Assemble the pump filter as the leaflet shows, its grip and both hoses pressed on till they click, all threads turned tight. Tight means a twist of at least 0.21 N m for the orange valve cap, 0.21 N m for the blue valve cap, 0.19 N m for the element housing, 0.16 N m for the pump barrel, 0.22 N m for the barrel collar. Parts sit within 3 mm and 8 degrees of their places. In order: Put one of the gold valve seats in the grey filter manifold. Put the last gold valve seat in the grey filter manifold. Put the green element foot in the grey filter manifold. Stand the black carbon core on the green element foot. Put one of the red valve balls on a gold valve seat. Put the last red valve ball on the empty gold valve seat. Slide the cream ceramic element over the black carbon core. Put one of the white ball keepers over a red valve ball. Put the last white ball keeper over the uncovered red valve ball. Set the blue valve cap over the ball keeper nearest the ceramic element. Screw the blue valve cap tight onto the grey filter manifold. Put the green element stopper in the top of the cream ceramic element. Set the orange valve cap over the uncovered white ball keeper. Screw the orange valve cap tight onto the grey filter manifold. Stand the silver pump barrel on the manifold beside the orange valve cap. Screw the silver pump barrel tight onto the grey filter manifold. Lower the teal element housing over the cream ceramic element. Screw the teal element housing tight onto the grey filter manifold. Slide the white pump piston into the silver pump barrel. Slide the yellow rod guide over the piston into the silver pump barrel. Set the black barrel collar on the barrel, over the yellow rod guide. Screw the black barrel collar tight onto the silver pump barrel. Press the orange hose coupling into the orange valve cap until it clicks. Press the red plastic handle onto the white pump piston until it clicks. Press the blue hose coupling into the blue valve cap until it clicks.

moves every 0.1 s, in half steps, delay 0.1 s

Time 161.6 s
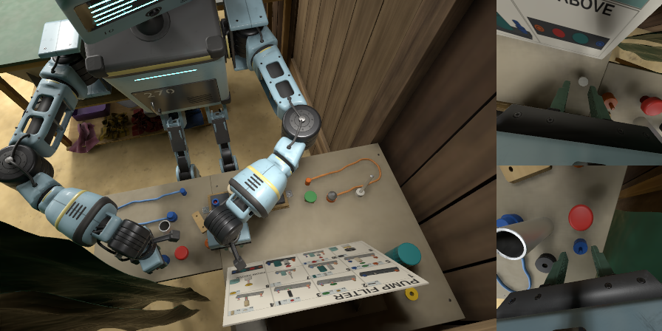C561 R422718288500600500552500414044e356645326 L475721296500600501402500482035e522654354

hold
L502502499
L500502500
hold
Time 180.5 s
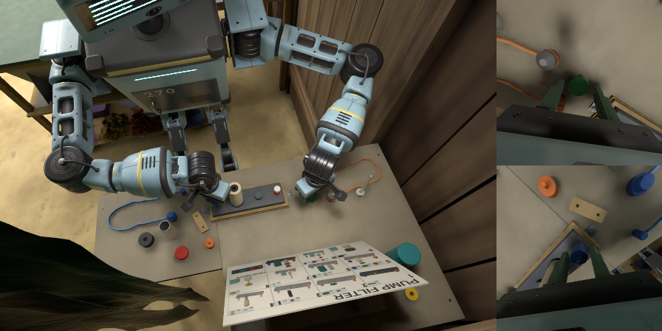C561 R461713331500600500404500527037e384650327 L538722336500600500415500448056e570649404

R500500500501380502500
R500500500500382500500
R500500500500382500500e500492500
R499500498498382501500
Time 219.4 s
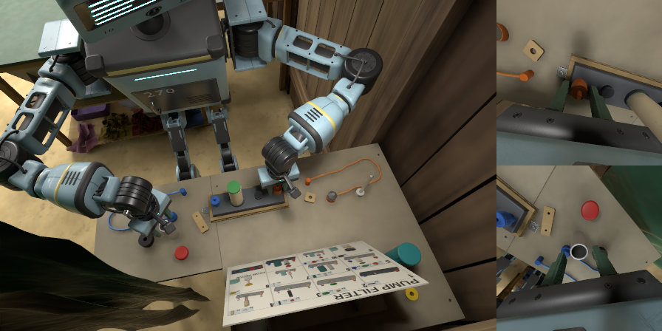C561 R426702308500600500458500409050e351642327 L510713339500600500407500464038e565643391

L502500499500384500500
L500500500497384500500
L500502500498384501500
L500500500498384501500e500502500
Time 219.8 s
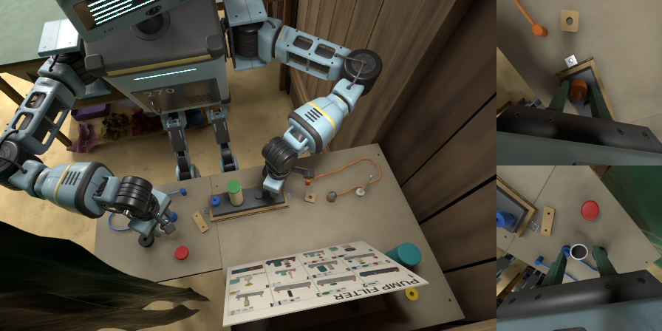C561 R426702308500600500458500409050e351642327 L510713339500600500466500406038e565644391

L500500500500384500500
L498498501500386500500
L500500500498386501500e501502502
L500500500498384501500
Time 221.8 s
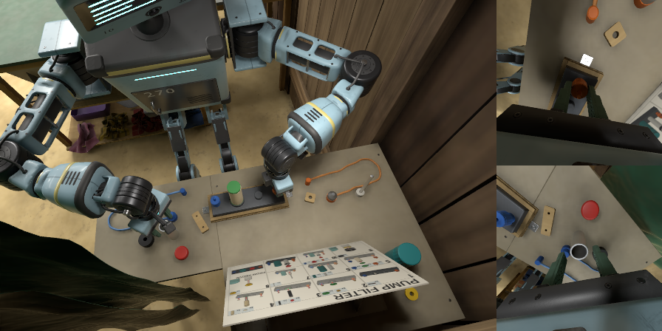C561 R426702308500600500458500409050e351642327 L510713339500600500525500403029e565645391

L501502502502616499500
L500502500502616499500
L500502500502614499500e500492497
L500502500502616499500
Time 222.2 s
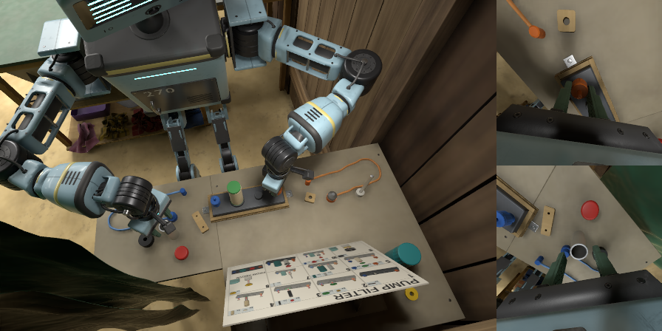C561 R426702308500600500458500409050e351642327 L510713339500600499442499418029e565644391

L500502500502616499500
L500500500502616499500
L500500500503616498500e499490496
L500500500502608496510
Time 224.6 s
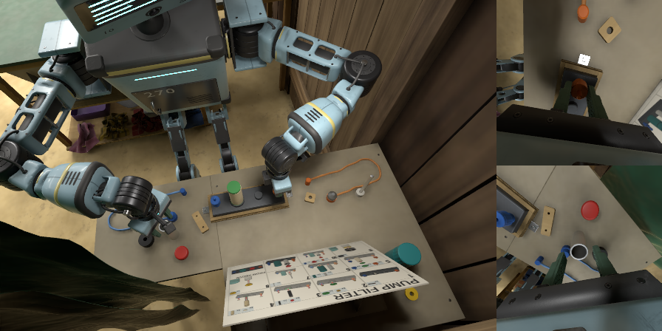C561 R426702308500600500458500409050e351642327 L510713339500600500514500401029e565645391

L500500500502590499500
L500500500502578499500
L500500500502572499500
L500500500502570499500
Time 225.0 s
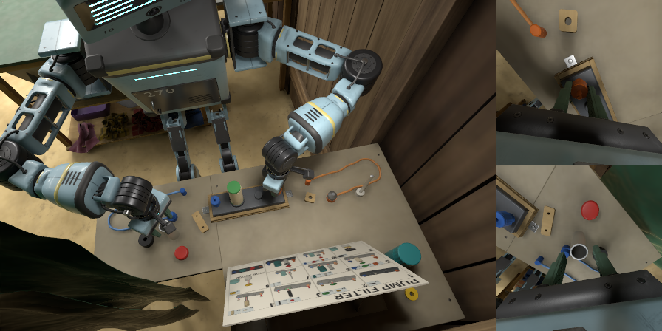C561 R426702308500600500458500409050e351642327 L510714339500600499448499414029e565644391

L500500500502570499500
L500500500502566499500e496494495
L500500500502544499500
hold
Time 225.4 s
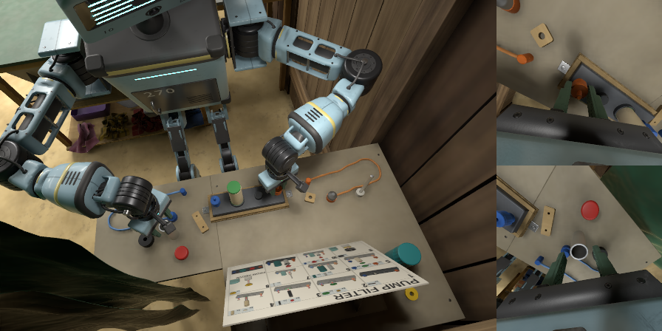C561 R426702308500600500458500409050e351642327 L510714339500600500414499450029e565643391

hold
hold
R502514499 L500500500500502500511
R502530499
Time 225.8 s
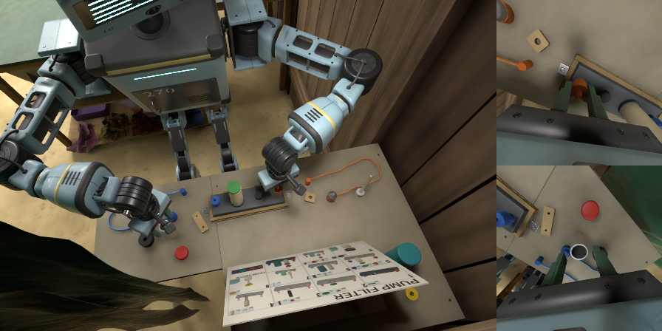C561 R426702308500600500458500409050e351642327 L510714339500600500410500455029e565643391

R502536499
R500530500500500500475 L500500500500500500500
R500518500
R500506500500498500500
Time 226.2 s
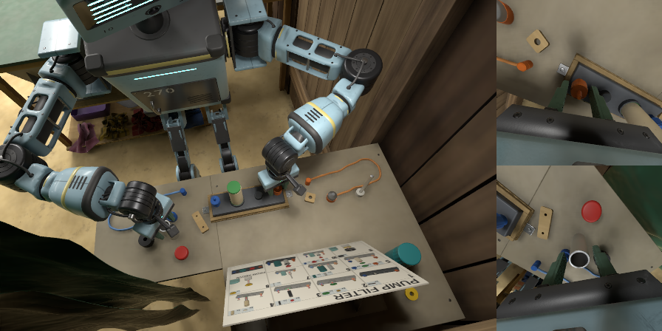C561 R426709308500600500458500409043e352646327 L510714339500600500410500456040e565643391

R500502500
L500498500
L500488500
L502472499
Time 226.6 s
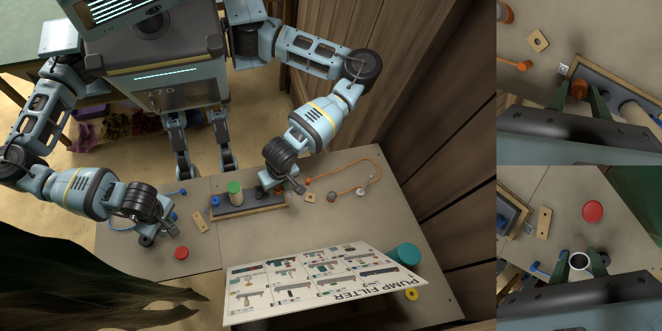C561 R427709308500600500459500409034e352646327 L510713339500600500410500456040e565643391

L504454492
R500498500 L513446480
R500484500 L531470451
R500464500 L547502426e486496475
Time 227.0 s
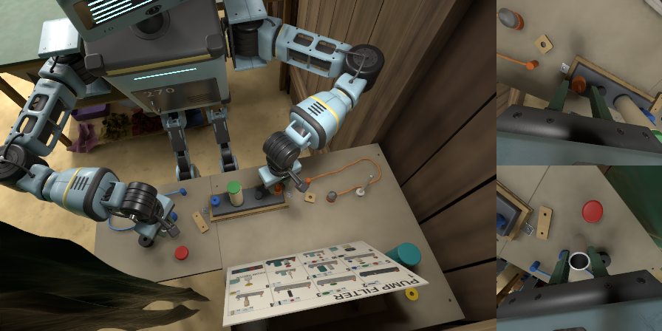C561 R426709308500600500459500409034e352646327 L511705337499600500410499456040e565640391

R500450500e496470498 L549522419e481502469
R500448500e499468498 L547524426499500498500
R500466500 L536522442
R500488500 L525516458
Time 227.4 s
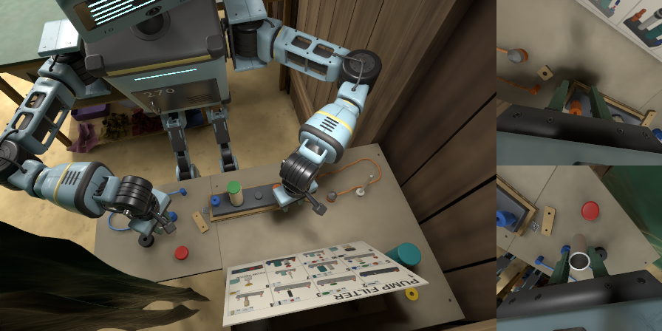C561 R426700308500600500459500409034e351641327 L521707321499600500410499456040e562640385

L513510477
hold
hold
hold
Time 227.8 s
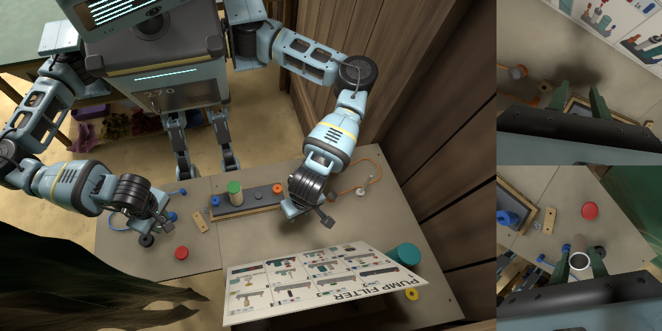C561 R426699308500600500459500409034e351640327 L525709315500600500410500456040e560641383

B500501499
L502500499 B500506497
B501512493
B502518489
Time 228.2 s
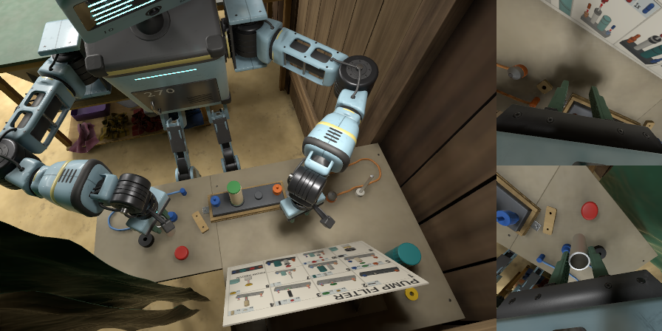C561 R426699308500600500459500409034e352640327 L525709315500600500410500456040e561641382

B503524486
B503529483
B503532481
B503534480
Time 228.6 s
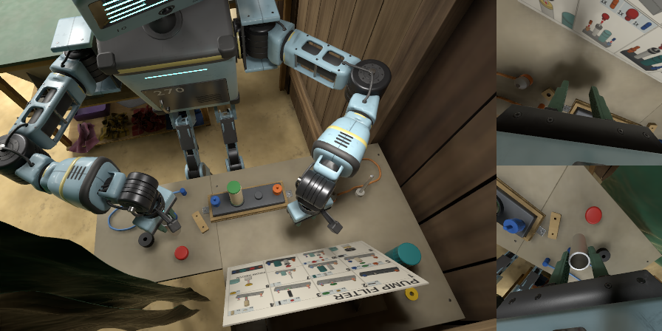C561 R431699309500600500455500411034e357640331 L530709312500600500408500460040e568641378

B504535479
B504534479
B503533480
B503531482
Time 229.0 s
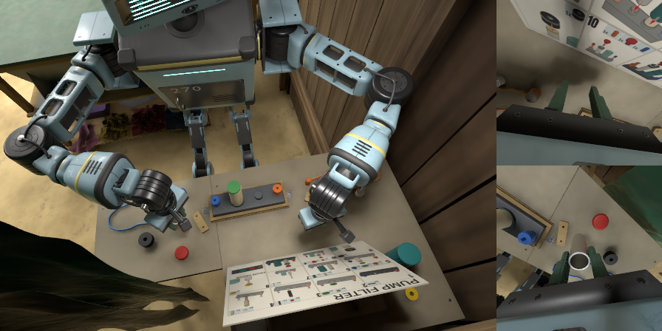C561 R439699310500600500450500414034e366640336 L538709307500600500406500466040e579641370

B503528484
B502523486
B502517489
B501511493
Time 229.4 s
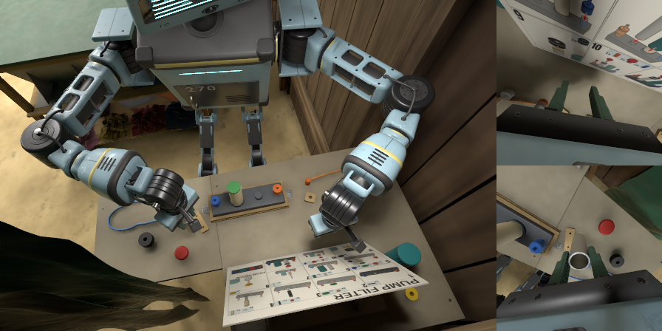C561 R445699310499600500445500416034e373640340 L544710302500600500405499470040e588641363

B500505497
hold
hold
hold
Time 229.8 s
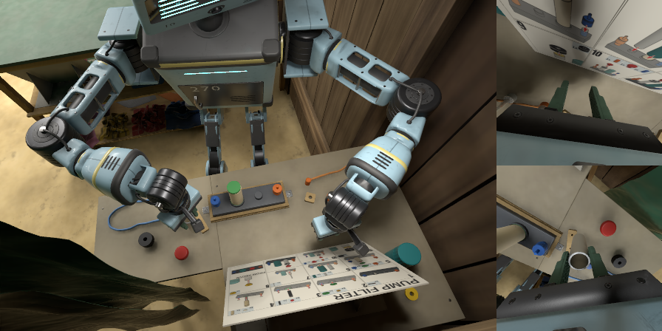C561 R446699311499600500444500417034e375640341 L545709301500600500404499472040e590641361

hold
hold
hold
hold
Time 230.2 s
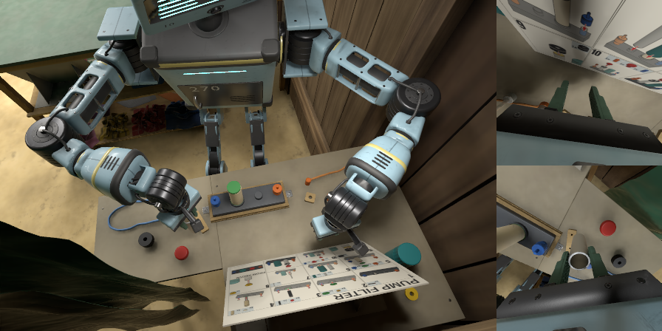C561 R446699310500600500444500417034e375640341 L544709301500600500404500472040e590641361

R500478500 L503476500
R504452502 L510452497
R517426509 L533430487500496500500
R532414518500496500500 L554428481500486500508
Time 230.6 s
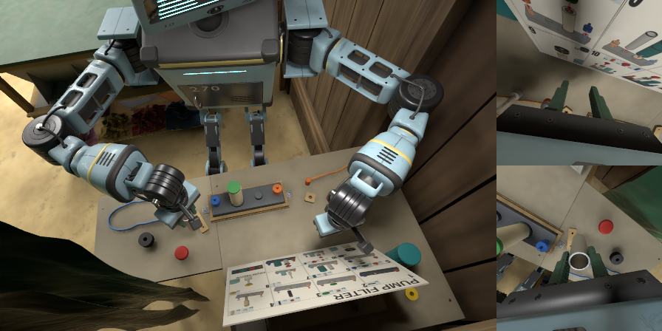C561 R447692311500600500444500417034e375638341 L546703300500600500404499471040e591639362

R544422524500476500500 L552444482500454500500
R550438525501454502500e537464492 L542468485500418500500
R547456525501430502500e537474492 L535478486500402500500
R543466523500414500500e535484493 L539478485499400498509e502486503
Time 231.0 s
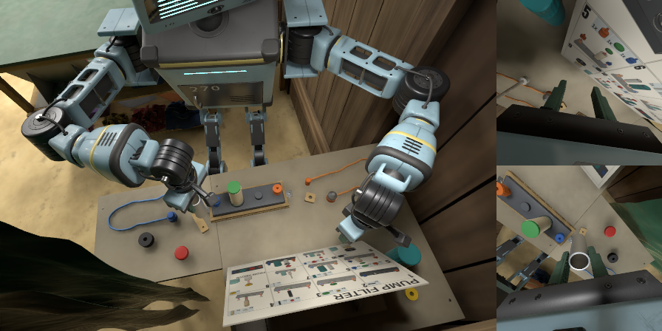C561 R456677316499600500466499406034e382630340 L556692297500600500425499434048e593635364

R547472525502406499500e537490492 L545478483499400498500e501486504
R552472528500406500500e545490493 L549478482497398500500e502488503
R560474532500406500500e552488492 L554480481498398501500
R567474534500404500500 L558482480498400501508
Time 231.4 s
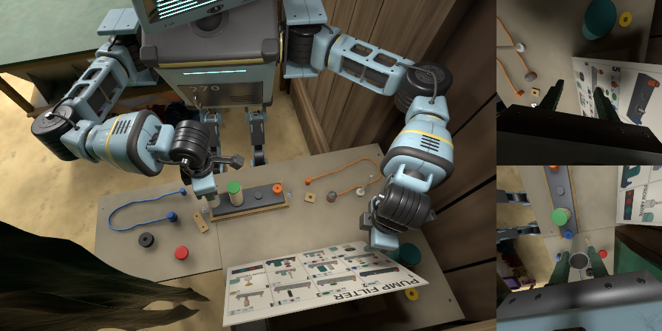C561 R466670322500600500534500406034e390627338 L566687293500600500491500400057e593633365

R564478534500404500500 L555486480500400500500
R558484533500406500500 L549488482499400498508
R552494528500406500500 L542492485499400498500
R547500525500406500500e546502500 L540496487497400500500e496490495
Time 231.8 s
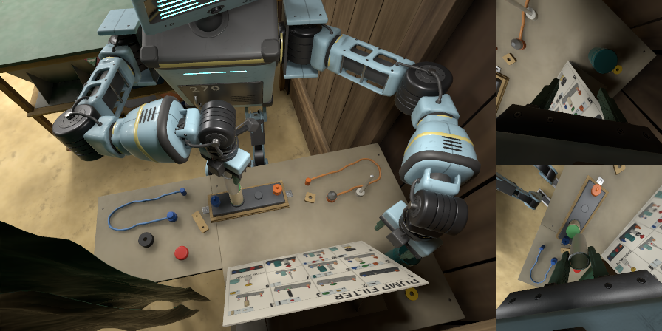C561 R480666329500600500587500452034e403626337 L578684289500600500562500421073e593632364

R547512525500414500500e544506501 L542502485497406500500e495494494
R547528525500428500500e546516500 L545512483499420498500
R544564524500458500500e542536498 L548544483500452500500
R539592521500486500500e532548498 L547568482
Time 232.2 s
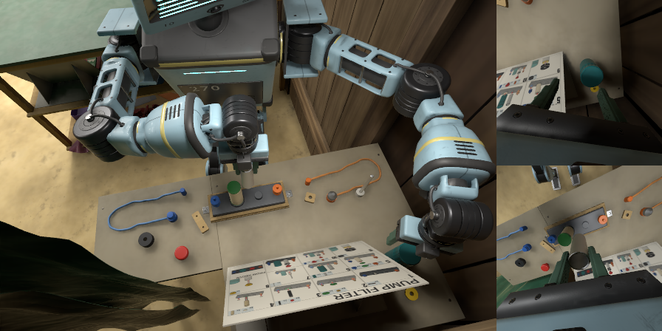C561 R490671335500600500600500508034e412628337 L587686286500600500596500474073e591632363

R525602513e522552498 L530566490499498498500
R511594504 L509546495499500498500
R501570502 L500524500
R498544501
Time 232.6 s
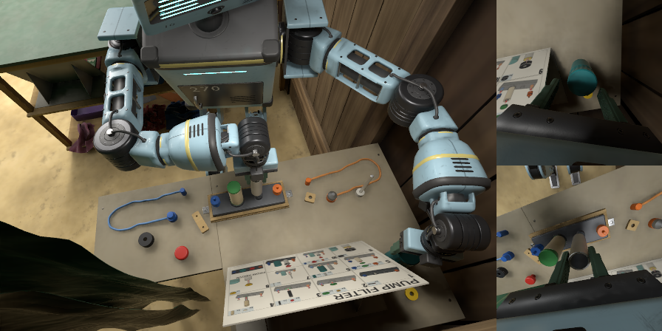C561 R494692337500600500599500510034e417639337 L592699284500600500597500477073e590638361

R498520501
hold
hold
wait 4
R506502498
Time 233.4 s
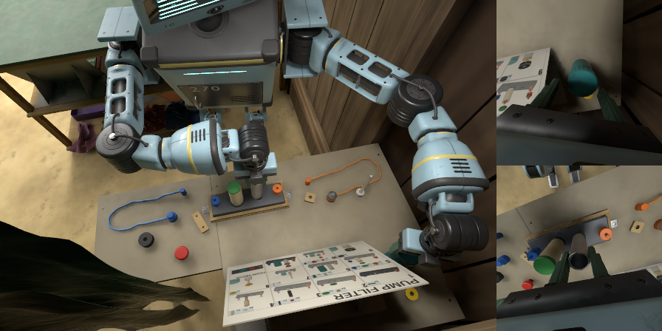C561 R494696337500600500599500510034e417642337 L592699284500600500597500477073e590638361

R509506498
R507510499
R503510500
R500512500
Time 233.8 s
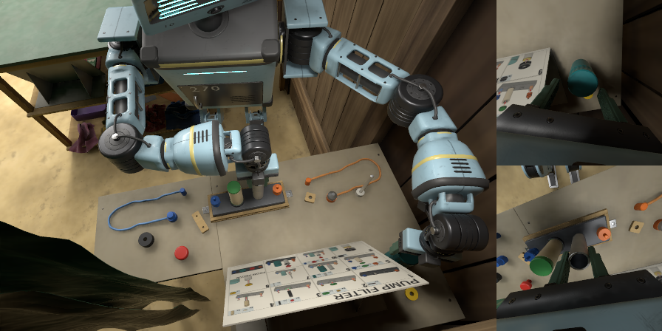C561 R496697337500600500599500510034e418643337 L592699284500600500597500477073e590638361

R500512500
hold
hold
R500502500500546500500
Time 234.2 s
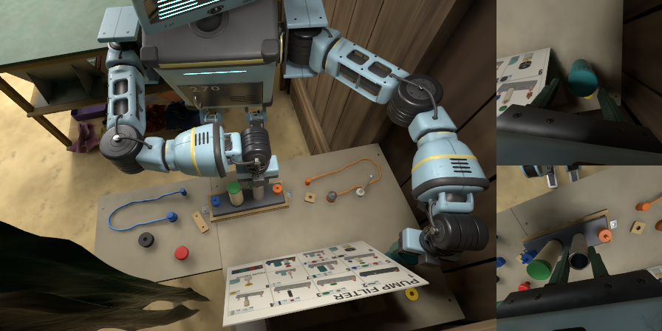C561 R496699337501600500599499510034e418644337 L592699284500600500597500477073e590638361

R500502500500594500500e503500500
R500502500500612500500
R500502500500614500500
R499502498500614500500e500504500
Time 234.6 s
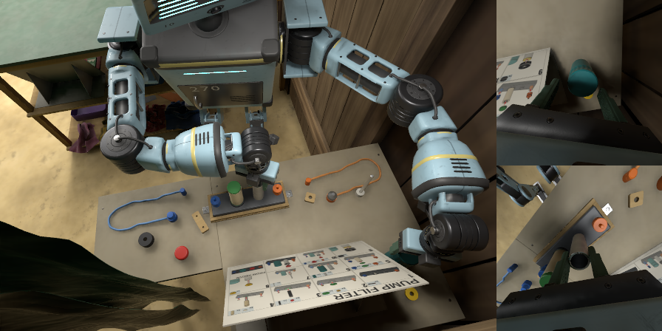C561 R496699337500600500590500457034e418645337 L592699284500600500597500477073e590638361

R499502498500614500500
R500502500499614498500
R498502501499614498500
R498502501499614498500e500502500
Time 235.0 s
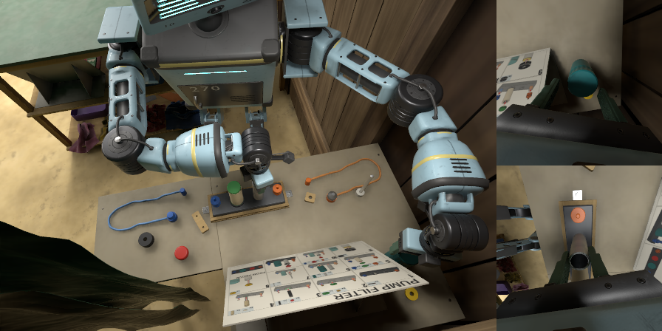C561 R496699337500600500527500404034e418646337 L592699284500600500597500477073e590638361

R498502501499612498500
R500502500499614498500
R499502498499614498500
R500502500499614498500e498508501
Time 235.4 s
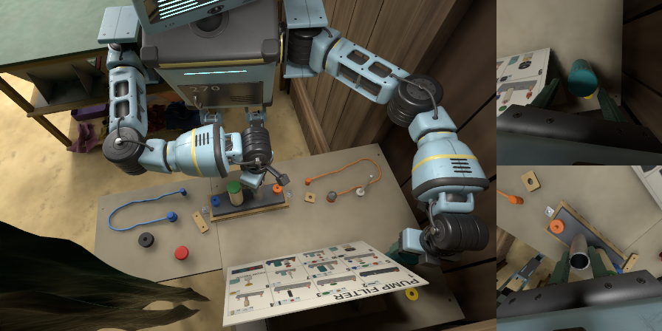C561 R496699337500600500446500416034e418647337 L592699284500600500597500477073e590638361

R500502500499614498500
R500502500499614498500
R500502500497614500500e501508502
R500504500497614500500
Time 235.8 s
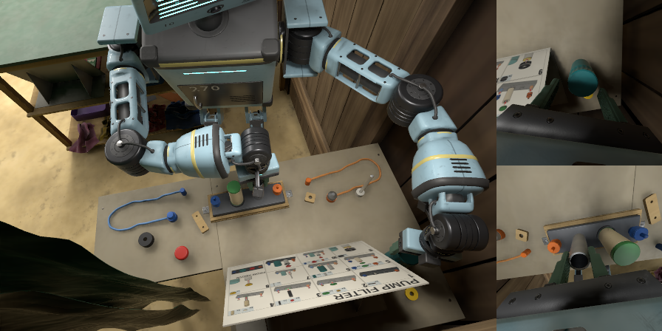C561 R496699337500600500401500486034e418650338 L592699284500600500597500477073e589638361

R500504500498614501500
R500504500500612500500e503510500
R501504502500606500510
R501504502498566501509
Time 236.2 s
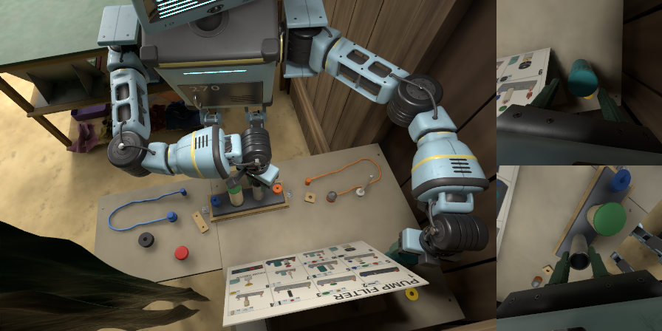C561 R496699337500600501424500565034e418652338 L592699284500600500597500477073e589638361

R501502502498514501500
R500500500500452500500
R499500498500406500500
R499500498500386500500e496484498
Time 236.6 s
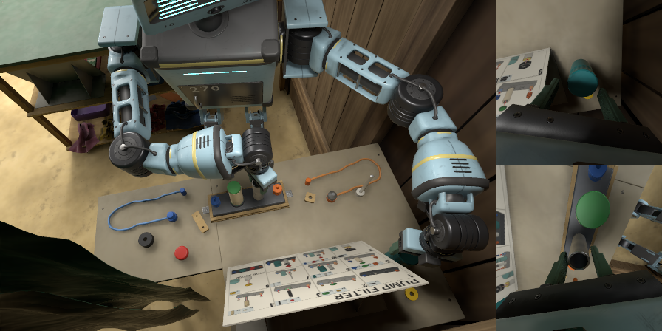C561 R496700337500600500433499575043e419652338 L592699284500600500597500477073e590638361

R500498500500382500500
R500498500500380500500
R500500500501380502500
R500500500501382502500e500486497
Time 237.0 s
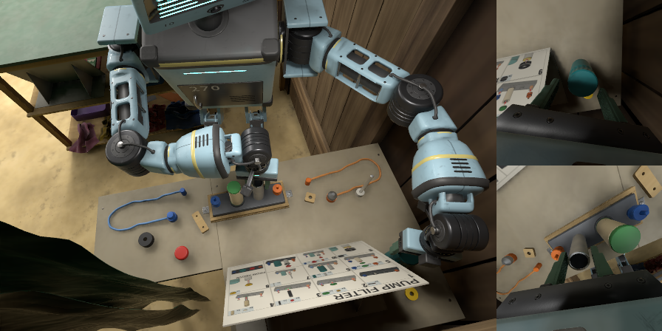C561 R496700337500600500400500497043e418650338 L592699284500600500597500477073e589638361

R500500500501382502500
R500500500500380500500
R500500500500380500500
R500500500501382502500e500488500
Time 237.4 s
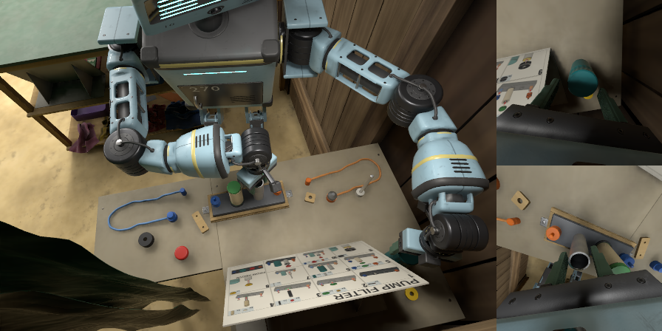C561 R496700337500600500439500421043e418648337 L592699284500600500597500477073e590638361

R500500500501382502500
R500500500500382500500
R500502500500382500500
R500500500500382500500e502490499
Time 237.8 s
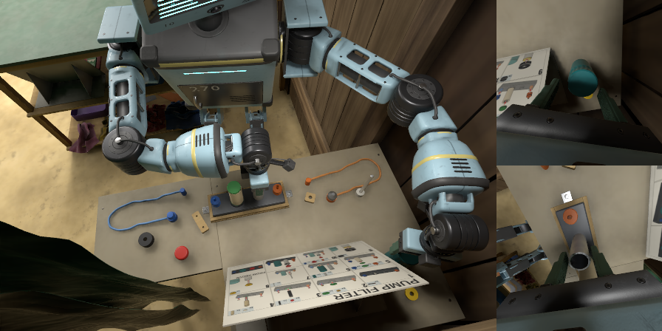C561 R496700337500600500523500403043e418646337 L592699284500600500597500477073e589638361

R500500500501382502500
R500498500498380501500
R500498500500380500500
R500500500500382500500e500492500
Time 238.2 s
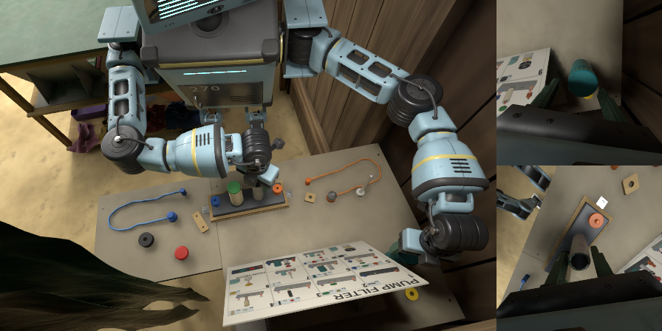C561 R496700337500600500590500456043e418645337 L592699284500600500597500477073e589638361

R500500500501382502500
R500500500500382500500
R500502500500382500500
R500500500500382500500e502492499
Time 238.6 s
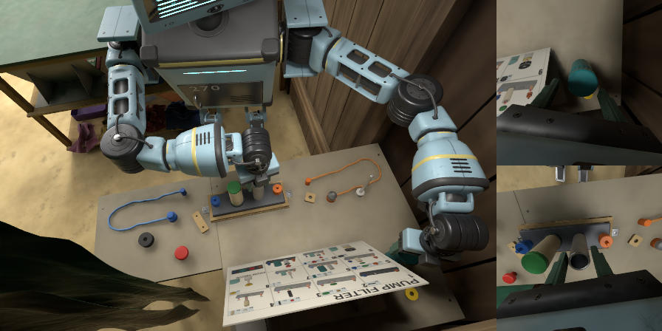C561 R496699337500600500591500542043e418644337 L592699284500600500597500477073e589638361

R500500500501388502482
R500500500500430500500
R500500500500486500500
R500500500500548500500
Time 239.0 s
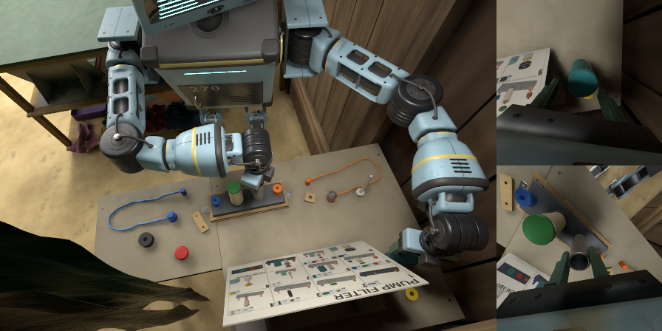C561 R495700337500600500539500592034e418643337 L592699284500600500597500477073e589638361

R500500500500594500500e500500500
R500500500499614498500
R500500500497618500500
R500500500499620498500e500502500
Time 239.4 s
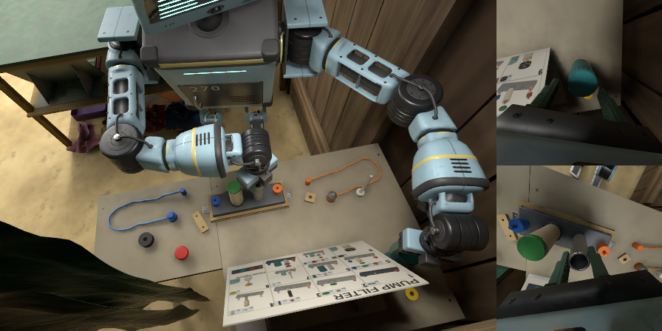C561 R495700337500600501582500557034e418644337 L592699284500600500597500477073e589638361

R502500499499620498500
R500500500500618500500
R500500500500618500500
R500500500500618500500e500500500
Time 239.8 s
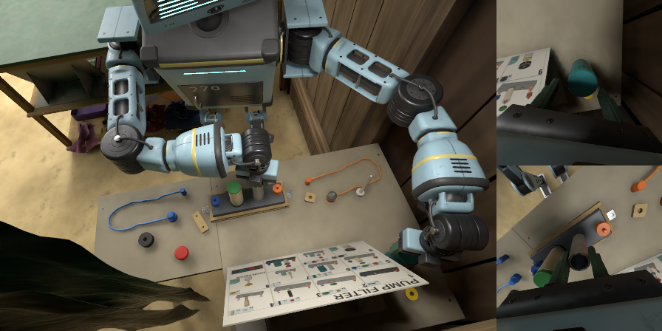C561 R496700337500600500596500472034e418645337 L592699284500600500597500477073e589638361

R500500500499620498500
R500500500499620498500
R500500500499620498500
R500500500499618498500e500504500
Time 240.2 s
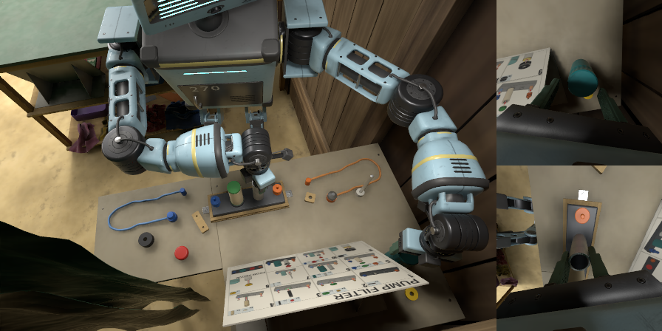C561 R496700337500600500539500408034e418646337 L592699284500600500597500477073e589638361

R500500500499618498500
R500500500499618498500
R499500498499620498500e500506500
R499500498499620498500
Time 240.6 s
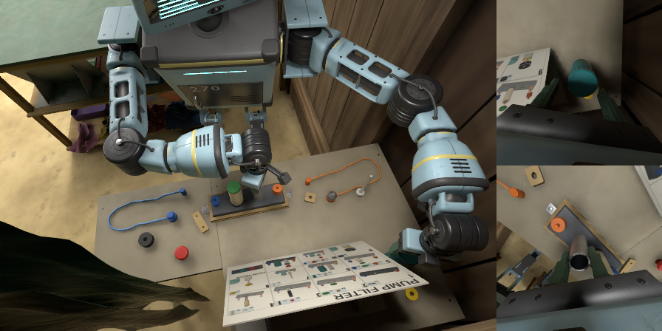C561 R496700337500600500453500412034e418648337 L592699284500600500597500477073e589638361

R500500500500618500500
R500500500498618501500e501506502
R500500500498620501500
R500500500498620501500
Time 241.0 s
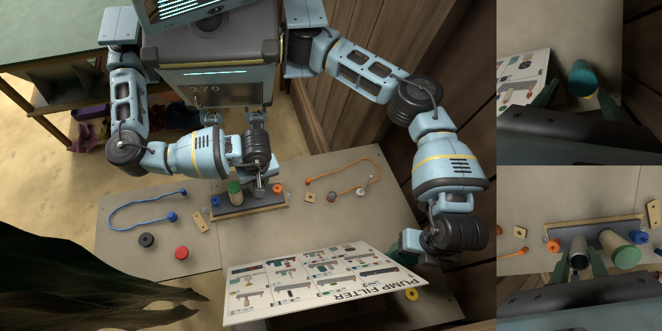C561 R496700337500600501402500480034e418650337 L592699284500600500597500477073e590638361

R500500500498618501500e501508502
R500500500498618501500
R501500502498612501500
R501500502498570501500
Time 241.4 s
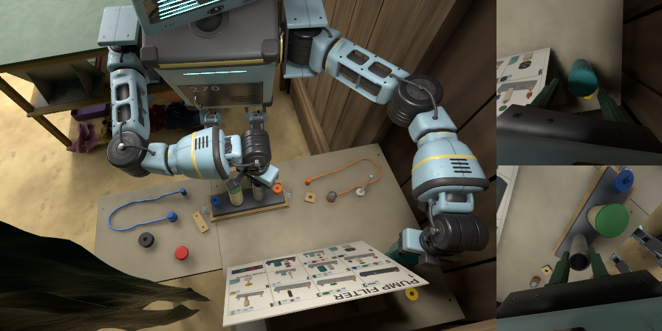C561 R495700337500600501423500563034e418652338 L592699284500600500597500477073e590638361

R500500500498526501500
hold
hold
R500500500500498500510
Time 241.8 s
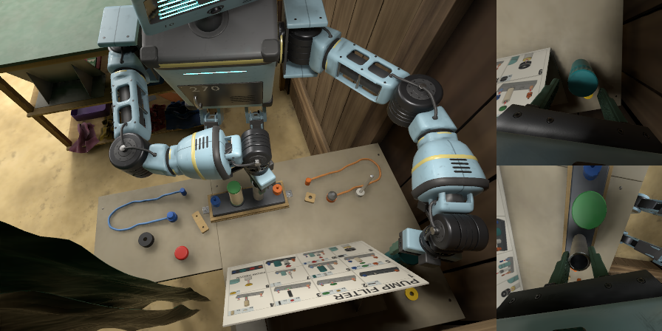C561 R496700337500600500447500585034e419654338 L592699284500600500597500477073e590638361

R500500500500488500509
R501500502498448501500e499488498
R500500500498406501500
R500500500500386500500
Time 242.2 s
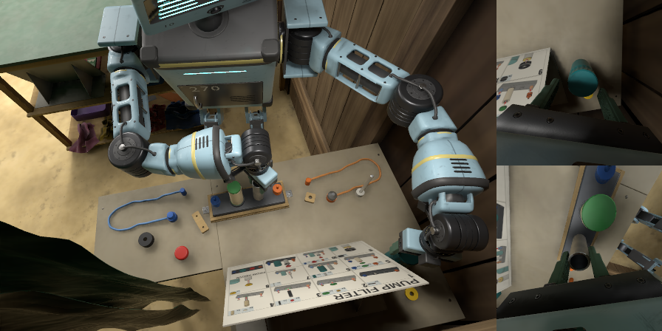C561 R496700337500600500426500568042e418653338 L592699284500600500597500477073e590638361

R500500500501382502500e499486498
R500500500501382502500
R500500500501380502500
R500500500500380500500
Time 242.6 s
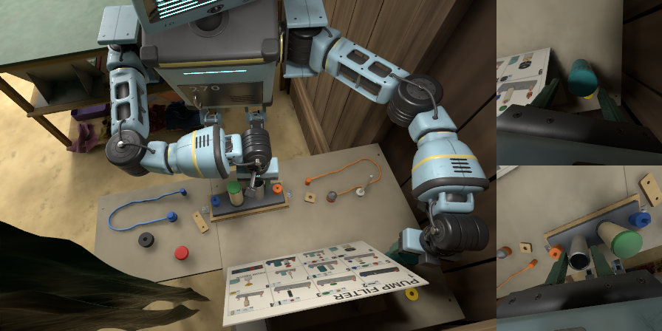C561 R496700337500600500401500487043e418650338 L592699284500600500597500477073e589638361

R500498500500382500500e500484497
R500500500501382502500
R500500500501382502500
R500500500500382500500
